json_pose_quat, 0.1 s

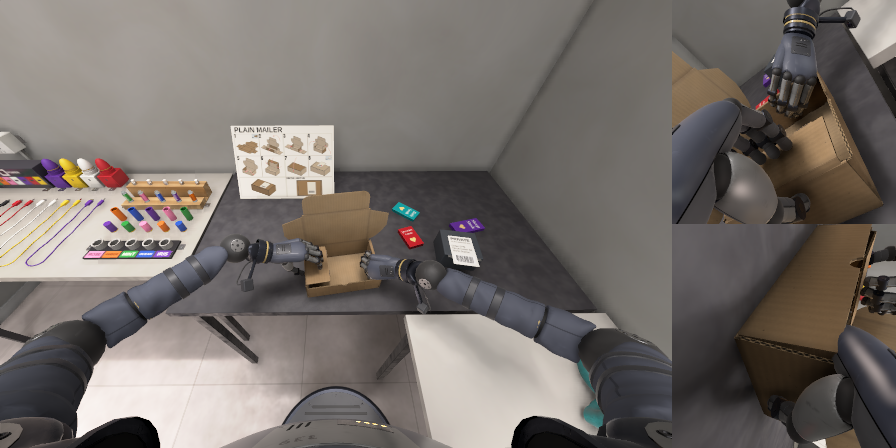R 531 -123 29, 77 6 -64, -14 99 -8, 4, tips 16 39 122, 19 58 125, 3 58 124, -13 57 121, -27 56 108. L 480 79 80, 9 -40 -91, -19 89 -41, 44, tips 15 -17 124, 21 -77 125, 4 -76 125, -12 -77 121, -27 -79 110. Base. Head 0 48. Camera 126 2 673, 67 0 -74, 0 -100 0
{"right": {"position": [0.531, -0.123, 0.029], "rotation": [0.425, -0.081, 0.902, -0.004], "gripper": 0.004, "thumb": [0.016, 0.039, 0.122], "index": [0.019, 0.058, 0.125], "middle": [0.003, 0.058, 0.124], "ring": [-0.013, 0.057, 0.121], "little": [-0.027, 0.056, 0.108]}, "left": {"position": [0.480, 0.079, 0.080], "rotation": [0.022, -0.104, 0.973, -0.207], "gripper": 0.044, "thumb": [0.015, -0.017, 0.124], "index": [0.021, -0.077, 0.125], "middle": [0.004, -0.076, 0.125], "ring": [-0.012, -0.077, 0.121], "little": [-0.027, -0.079, 0.110]}, "base": [0.000, 0.000, 0.000], "head": [-0.001, 0.837]}

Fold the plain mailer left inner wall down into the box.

{"right": {"position": [0.533, -0.128, 0.018], "rotation": [0.443, -0.084, 0.893, -0.006], "gripper": 0.000, "thumb": [0.019, 0.065, 0.109], "index": [0.020, 0.041, 0.118], "middle": [0.004, 0.052, 0.121], "ring": [-0.012, 0.055, 0.120], "little": [-0.027, 0.055, 0.108]}, "left": {"position": [0.482, 0.076, 0.069], "rotation": [0.006, -0.106, 0.992, -0.070], "thumb": [0.015, -0.018, 0.124], "index": [0.021, -0.076, 0.125], "middle": [0.004, -0.076, 0.126]}}
